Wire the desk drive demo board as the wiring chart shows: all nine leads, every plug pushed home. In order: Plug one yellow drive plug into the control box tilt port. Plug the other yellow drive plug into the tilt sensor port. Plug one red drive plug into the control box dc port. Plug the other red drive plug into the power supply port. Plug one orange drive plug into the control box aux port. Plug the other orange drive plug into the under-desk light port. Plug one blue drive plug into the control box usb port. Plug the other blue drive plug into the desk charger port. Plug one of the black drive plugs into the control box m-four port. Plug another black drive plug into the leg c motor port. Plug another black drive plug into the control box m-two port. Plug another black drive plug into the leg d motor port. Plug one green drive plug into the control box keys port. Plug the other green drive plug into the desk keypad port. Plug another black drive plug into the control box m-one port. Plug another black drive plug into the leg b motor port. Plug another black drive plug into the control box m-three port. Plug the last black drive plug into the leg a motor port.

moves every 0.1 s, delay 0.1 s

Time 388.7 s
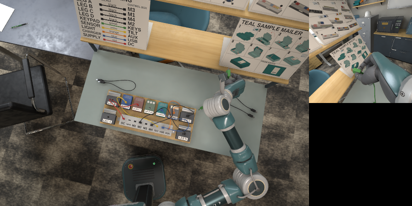C581 R574703310497572569600497508001t518536624i516558625m506545562r490543555l478542551e583697204

R499442499501495500500
R499442499501495500500e491479510
R499444498500495500500
R499446497500496499500
R498454498501497499500
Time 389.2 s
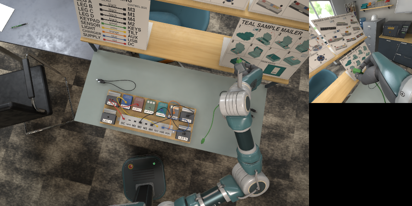C581 R573676310490572569599497517001t518536624i516558625m506545562r490543555l478542551e578687209

R498463498501498500500
R499478498
R499492498
Rt499512496
hold
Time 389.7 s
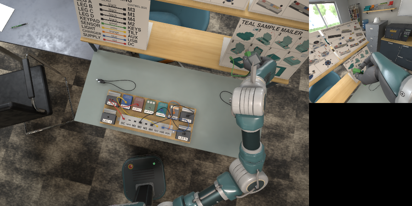C581 R573657309487572569598497521001t518536624i516558625m506545562r490543555l478542551e574680213

hold
hold
hold
hold
hold
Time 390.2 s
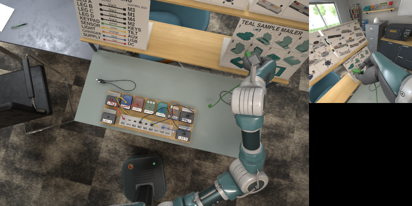C581 R573658309488572569598497521001t517536624i516558625m506545562r490543555l478542551e574680212

hold
B500499503
R498499498 B498496515
B496492532
B494488549
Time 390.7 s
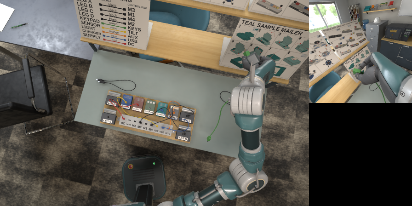C581 R572658310487571569597497522001t517536624i516558625m506545562r490543555l478542551e574680214

B493485561
B492484568
B492484568
B493485563
B494488552
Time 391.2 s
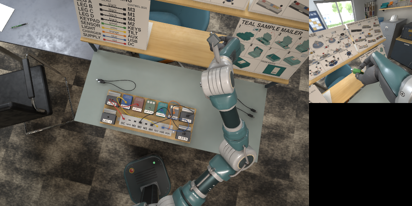C581 R542658327472572564590497543001t516536624i516558625m506545562r490543555l478542551e565680233

B495491538
B497495520
hold
hold
hold
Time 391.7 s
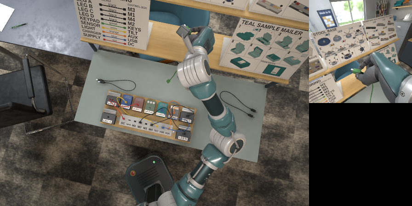C581 R524658333465572560585497553001t516536624i516558625m506545562r490543555l478542551e558680242

hold
hold
R500499498
hold
hold
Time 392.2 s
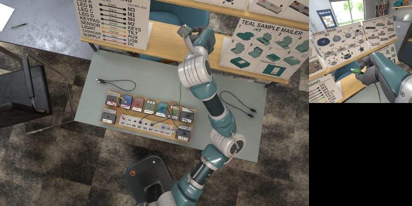C581 R525658333465572560585497553001t516536624i516558625m506545562r490543555l478542551e558680242

R479499502497496498500
R458499506494492495500
R442503510491487492500t500514495i502485494
R440509511489483490500t500512496i502487495
R447522510488481488500
